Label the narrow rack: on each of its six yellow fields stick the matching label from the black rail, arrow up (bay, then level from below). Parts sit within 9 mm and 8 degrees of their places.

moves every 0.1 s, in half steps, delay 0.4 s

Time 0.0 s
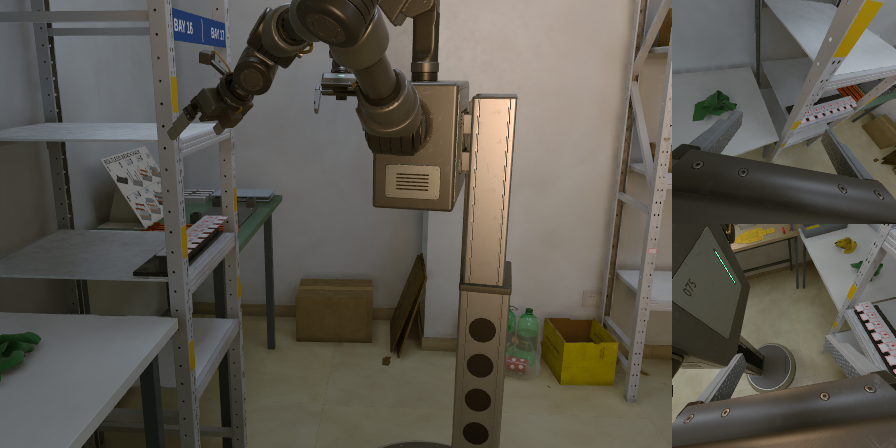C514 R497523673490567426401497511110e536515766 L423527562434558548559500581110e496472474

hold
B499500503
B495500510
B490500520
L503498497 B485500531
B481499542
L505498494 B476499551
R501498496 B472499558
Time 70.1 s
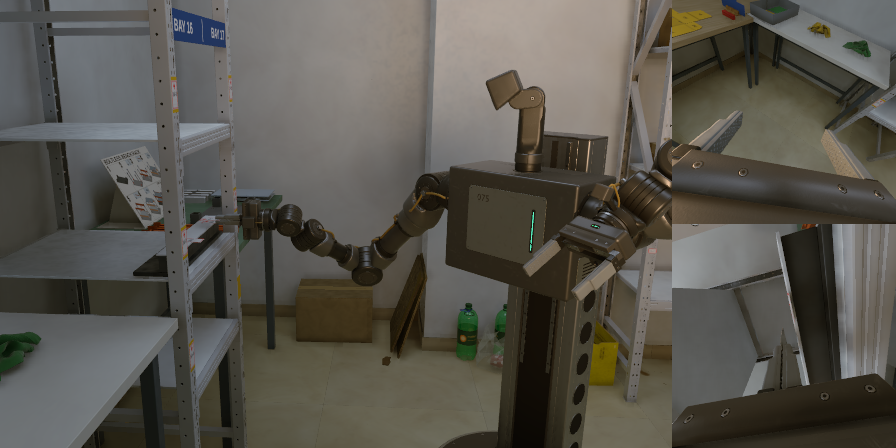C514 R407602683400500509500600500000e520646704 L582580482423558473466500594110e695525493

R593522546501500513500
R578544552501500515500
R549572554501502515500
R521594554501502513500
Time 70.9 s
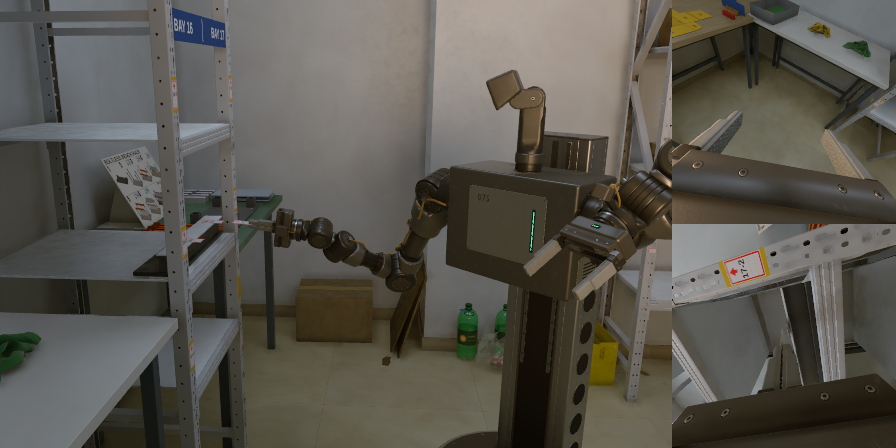C514 R431615698402485509485599501000e554656709 L582579482423558473466500594110e695525493

R500600549502500510500
R500602549500500511500
R500600549500500511500
R499600548500500511500
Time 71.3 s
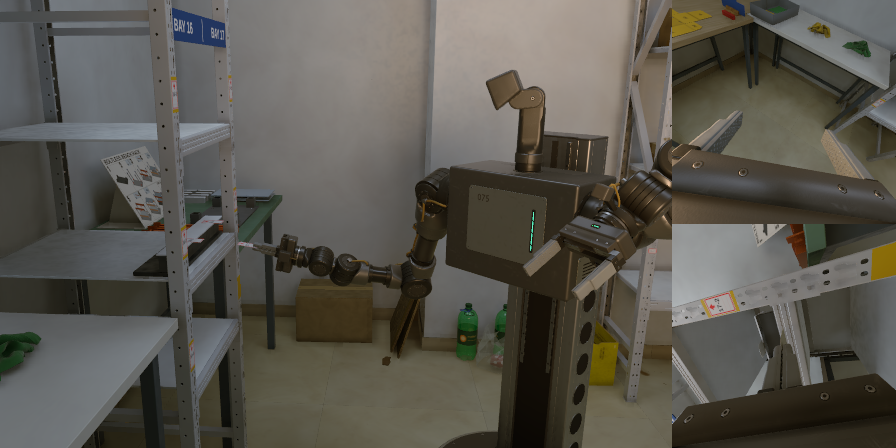C514 R431636709403477509477597502000e561658706 L582579482423558473466500594110e695525493

R491590544501500508500
R480574538
R471550524500500496500
R463532510499502485500
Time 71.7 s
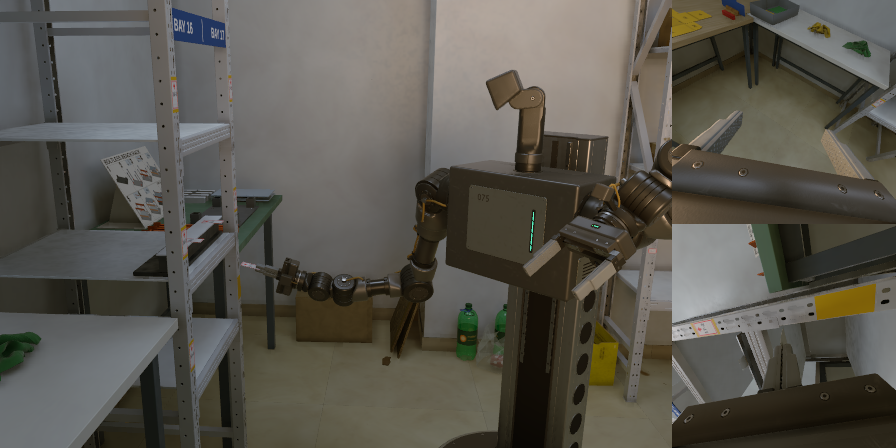C514 R431655718405470508470595503000e558660702 L582580482423558473466500594110e695525493

R463524504497502475500
R465520503498500467500
R467520504498500462500
R471514503496500463500
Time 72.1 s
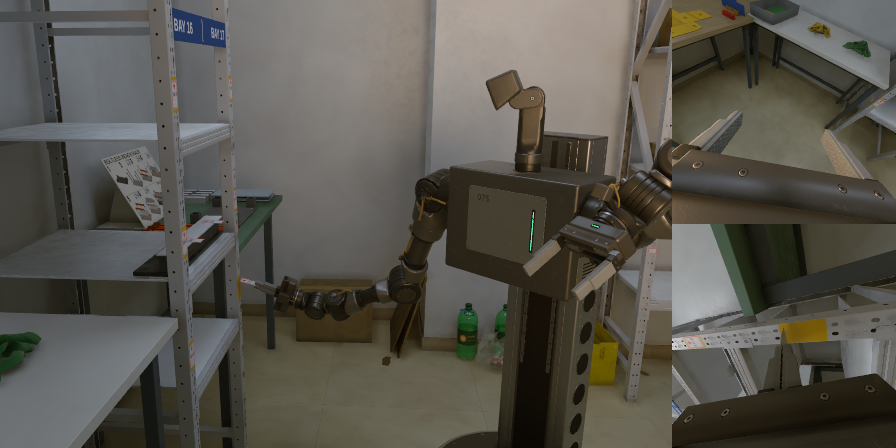C514 R425670725405471508471596503000e548659701 L581579482423558473466500594110e695525493

R477508502497500469500
R485504501498500479500
R487502501498500490500
R490500502499500496510
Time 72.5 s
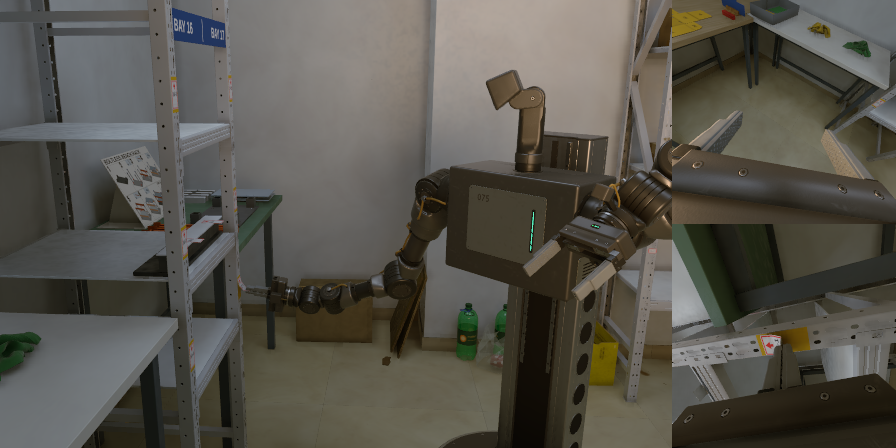C514 R419673725401492509492600501000e547655707 L582579482423558473466500594110e695525493

R492500501499500498507
hold
hold
hold
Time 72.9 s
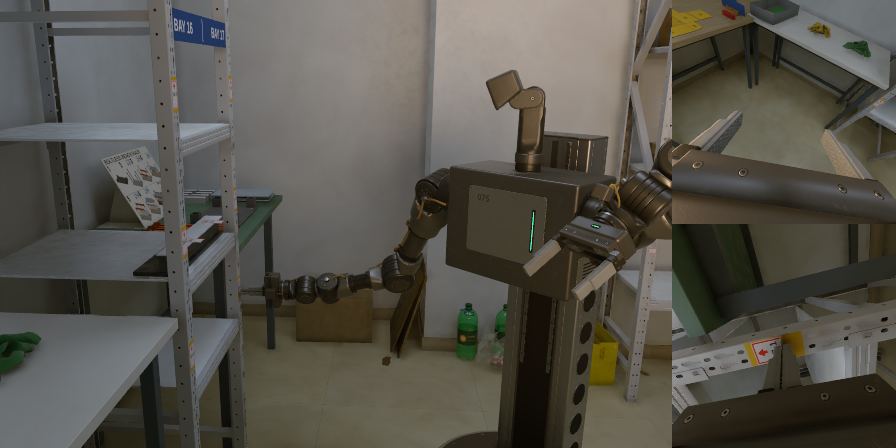C514 R416674725401505509505600499000e546653710 L582580482423558473466500594110e695525493

R497498499
R494498500
R492500501
hold
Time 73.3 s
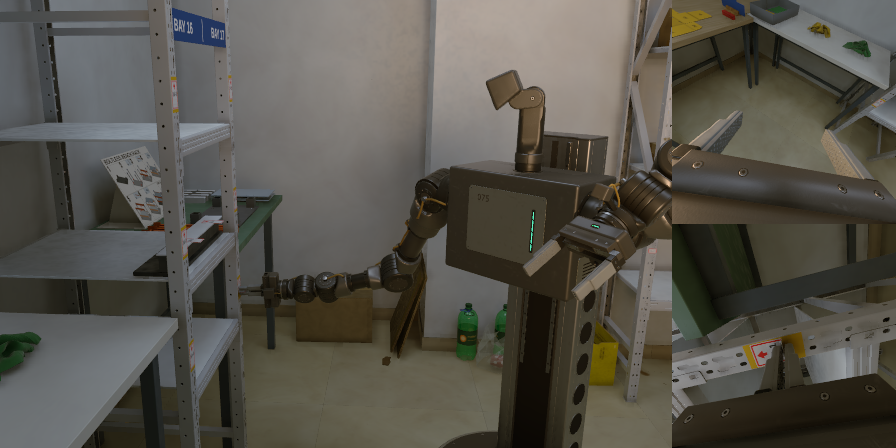C514 R415674726401506509506600499005e545653710 L581580482423558473466500594110e695525493

hold
R494504502500500500506
R494506502500500500513
R494506500
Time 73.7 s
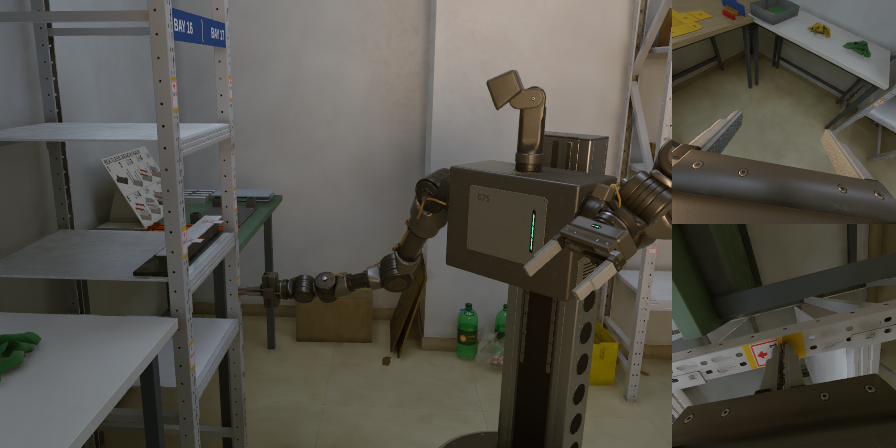C514 R415674725401505509505600499005e544653709 L582580482423558473466500594110e695525493

R494500500501500502507
R494504500
R494500500500500500507
R494504502
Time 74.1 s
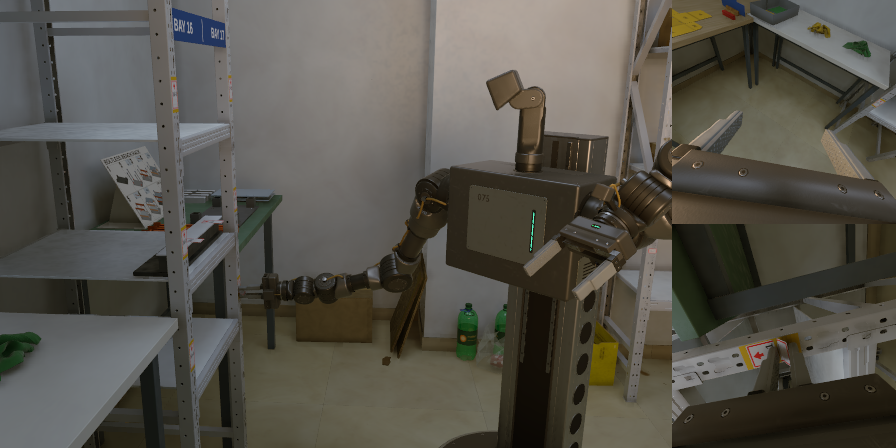C514 R415675725401505509505600499018e544653709 L582579482423558473466500594110e695525493

R494500500
R494502500
R494500500
R500498500
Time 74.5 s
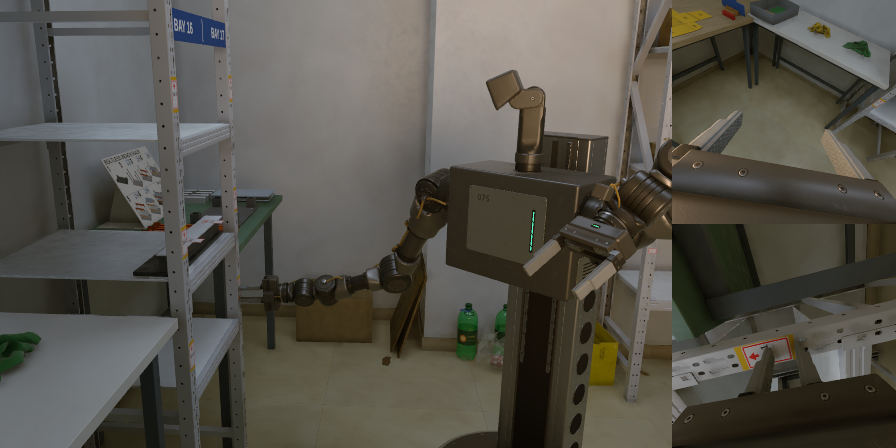C514 R415677725401505509505600499031e544654709 L582579482423558473466500594110e695525493

R504492500500500500500
R504476499501500502500
R500464500502500506500
R494472500500500506500
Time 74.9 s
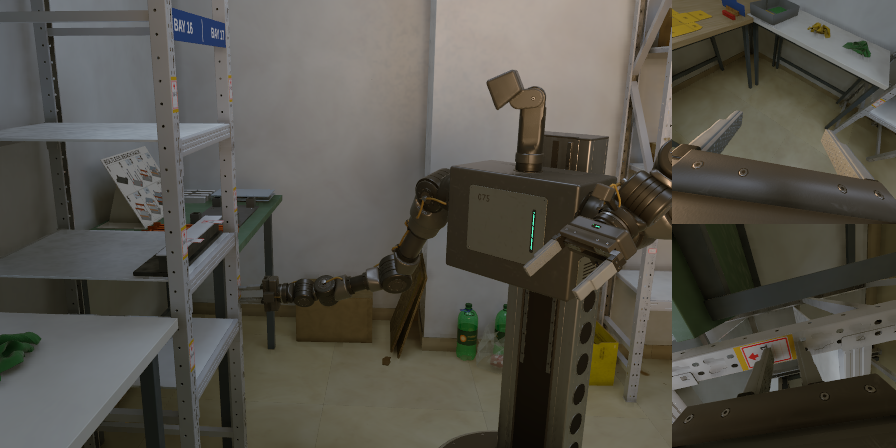C514 R415677725401505509505600500031e544654708 L582579482423558473466500594110e695525493

R490488502500500504500
R492498501500500504500
R492498501500500506500
hold
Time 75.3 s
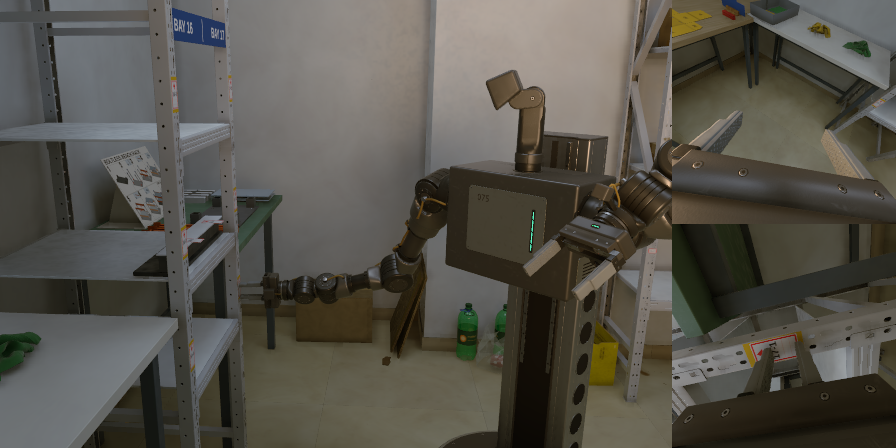C514 R415672725400502509503600500031e544653709 L582580482423558473466500594110e695525493

hold
hold
R507498502
R525498499501500502540e528510496
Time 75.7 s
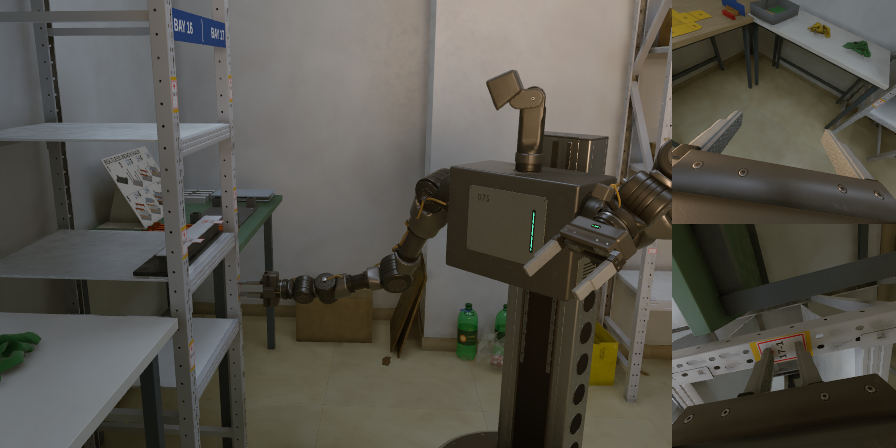C514 R415671725400499509499600500031e544654708 L582580482423558473466500594110e695525493

R560498488501500502540
R586494478501500502540
R597490469500500500540
R590488466500500500540
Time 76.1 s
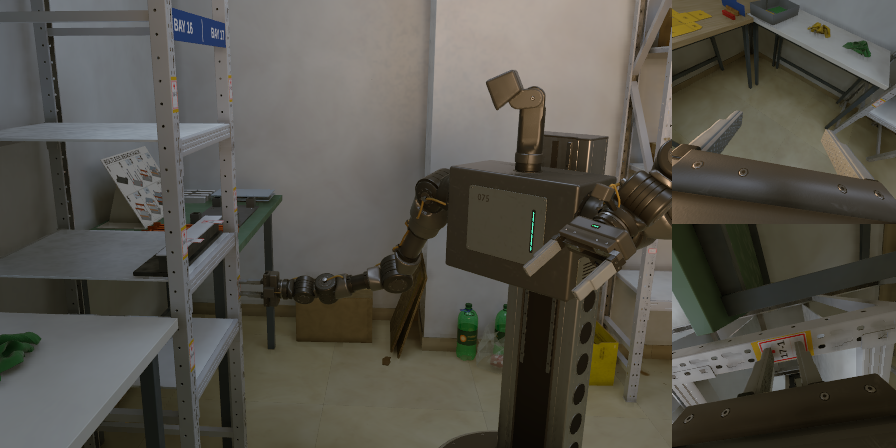C514 R418671725400499509499600500039e546654708 L581579482423558473466500594110e695525493

R567490472500500500537
R544494481
R520498490
R507500495
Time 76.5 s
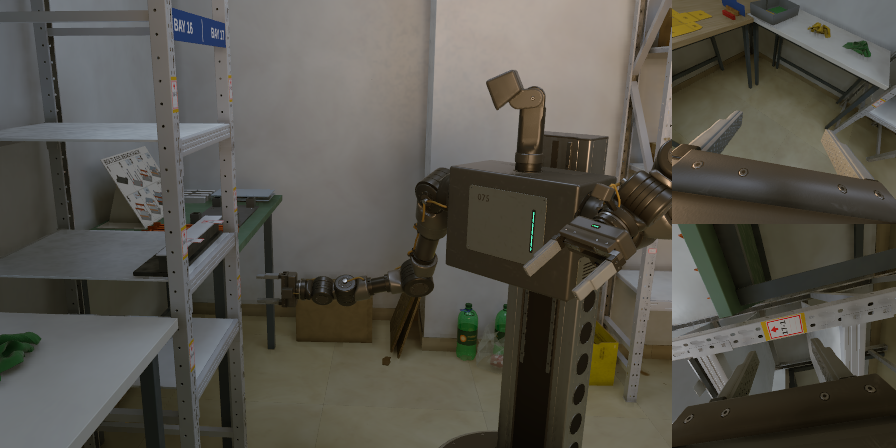C514 R435669719400499509499600500088e566657708 L582579482423558473466500594110e695524493

hold
hold
hold
hold
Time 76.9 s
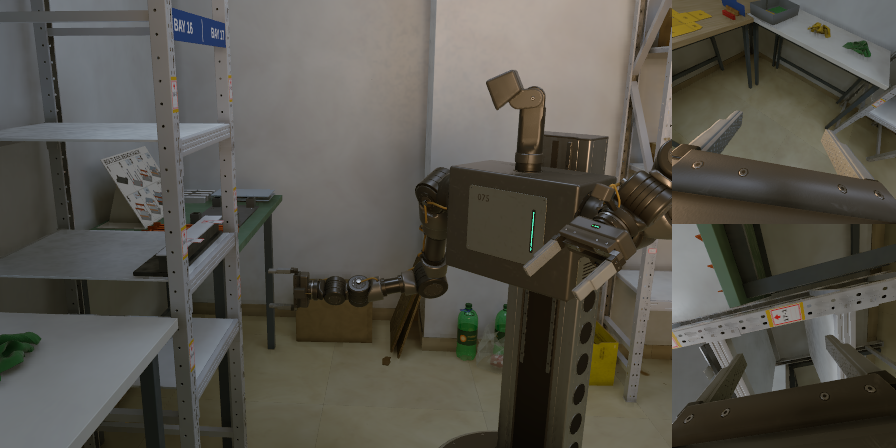C514 R441669717400499509499600500110e572657707 L582580482423558473466500594110e695525493

hold
hold
hold
hold
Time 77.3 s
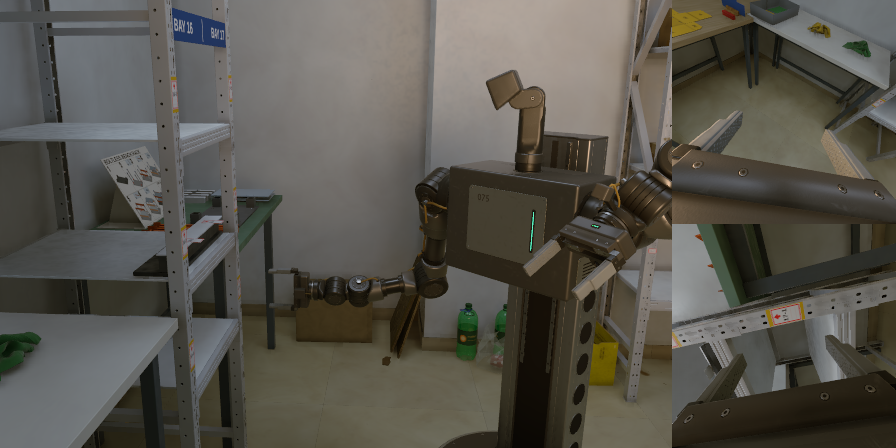C514 R441669717400499509499600500110e572657707 L582580482423558473466500594110e695525493

hold
hold
hold
hold
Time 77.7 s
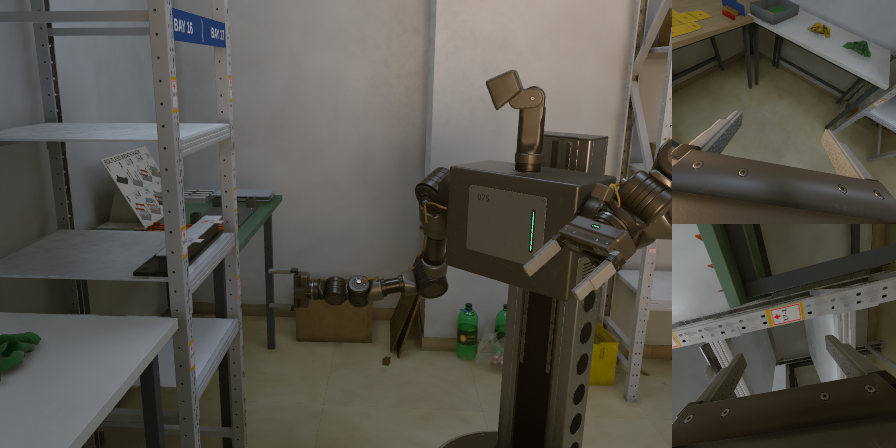C514 R441669717400499509499600500110e572657707 L582580482423558473466500594110e695525493

done
